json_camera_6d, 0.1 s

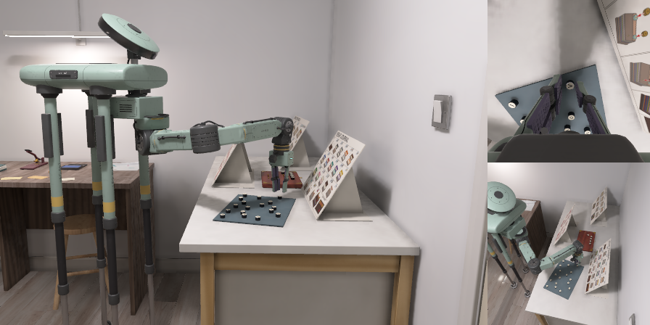R 147 99 1682, -1 98 19, 85 11 -52, 24. Base. Camera 462, 1 -98 -19
{"arm": {"position": [0.147, 0.099, 1.682], "rotation": [0.526, -0.159, 0.835, 0.850, 0.107, -0.515], "gripper": 0.024}, "base": [0.000, 0.000, 0.000]}

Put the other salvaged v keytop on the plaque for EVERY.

{"arm": {"position": [0.146, 0.105, 1.674], "rotation": [0.524, -0.152, 0.838, 0.852, 0.105, -0.514], "gripper": 0.024}, "base": [0.000, 0.000, 0.000]}
